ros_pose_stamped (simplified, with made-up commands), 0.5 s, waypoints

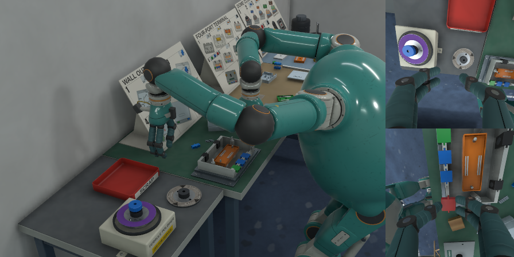R 298 118 89, 1 -1 -100, 100 -6 1, 24, tips 0 -23 146, 12 18 147, -12 18 146. L 427 478 222, 0 0 -100, 0 -100 0, 36, tips 0 27 146, 12 -26 147, -12 -26 147. Base. Camera -175 1494 955, 39 -78 -50, -91 -42 -5
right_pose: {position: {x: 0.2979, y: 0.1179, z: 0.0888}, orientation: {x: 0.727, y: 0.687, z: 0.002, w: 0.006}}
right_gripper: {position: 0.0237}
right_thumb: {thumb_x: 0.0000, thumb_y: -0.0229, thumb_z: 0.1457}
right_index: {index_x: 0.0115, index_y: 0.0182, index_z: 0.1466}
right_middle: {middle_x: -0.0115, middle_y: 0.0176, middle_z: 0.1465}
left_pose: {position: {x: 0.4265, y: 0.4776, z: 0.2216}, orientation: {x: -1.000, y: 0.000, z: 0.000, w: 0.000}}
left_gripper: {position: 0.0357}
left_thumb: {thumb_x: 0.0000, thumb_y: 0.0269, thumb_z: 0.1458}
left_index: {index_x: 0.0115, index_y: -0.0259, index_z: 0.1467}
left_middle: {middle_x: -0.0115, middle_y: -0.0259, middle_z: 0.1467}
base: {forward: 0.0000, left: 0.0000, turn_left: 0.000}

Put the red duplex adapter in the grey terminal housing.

right_pose: {position: {x: 0.2928, y: 0.1277, z: 0.0593}, orientation: {x: 0.727, y: 0.686, z: 0.004, w: 0.002}}
right_gripper: {position: 0.0089}
right_thumb: {thumb_x: 0.0000, thumb_y: -0.0156, thumb_z: 0.1436}
right_index: {index_x: 0.0115, index_y: 0.0129, index_z: 0.1449}
right_middle: {middle_x: -0.0115, middle_y: 0.0122, middle_z: 0.1447}
left_pose: {position: {x: 0.4267, y: 0.4772, z: 0.2218}, orientation: {x: -1.000, y: 0.000, z: 0.000, w: 0.000}}
left_gripper: {position: 0.0360}
left_thumb: {thumb_x: 0.0000, thumb_y: 0.0274, thumb_z: 0.1460}
left_index: {index_x: 0.0115, index_y: -0.0259, index_z: 0.1469}
left_middle: {middle_x: -0.0115, middle_y: -0.0259, middle_z: 0.1469}
base: {forward: 0.0001, left: -0.0001, turn_left: 0.000}
